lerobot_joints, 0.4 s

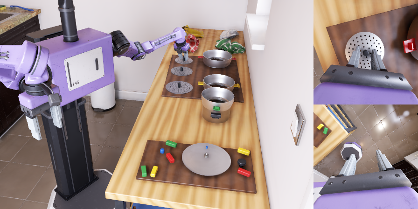R joints 161 50 30 85 85 121 -31, 483 -399 358, -1 0 -100, 8 -100 0, 60. L joints 141 133 84 59 -118 -93 -130, 13 890 34, -6 40 -92, 99 14 0, 34. Torso joints 734. Base. Camera 1181 -736 871, -56 64 -52, 75 66 0
{"right_j1.pos": 160.7, "right_j2.pos": 50.4, "right_j3.pos": 30.0, "right_j4.pos": 85.0, "right_j5.pos": 85.5, "right_j6.pos": 120.8, "right_j7.pos": -31.5, "right_grip.pos": 64, "left_j1.pos": 141.3, "left_j2.pos": 132.9, "left_j3.pos": 84.3, "left_j4.pos": 59.4, "left_j5.pos": -118.0, "left_j6.pos": -92.7, "left_j7.pos": -130.0, "left_grip.pos": 36, "t1.pos": 733.8, "forward.pos": 0.0, "left.pos": 0.0, "turn_left.pos": 0.0}

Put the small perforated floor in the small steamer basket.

{"right_j1.pos": 160.7, "right_j2.pos": 50.4, "right_j3.pos": 30.0, "right_j4.pos": 85.0, "right_j5.pos": 85.5, "right_j6.pos": 120.8, "right_j7.pos": -31.5, "right_grip.pos": 64, "left_j1.pos": 141.3, "left_j2.pos": 132.8, "left_j3.pos": 84.3, "left_j4.pos": 59.3, "left_j5.pos": -117.9, "left_j6.pos": -92.6, "left_j7.pos": -130.0, "left_grip.pos": 0, "t1.pos": 733.8, "forward.pos": 0.0, "left.pos": 0.0, "turn_left.pos": 0.0}
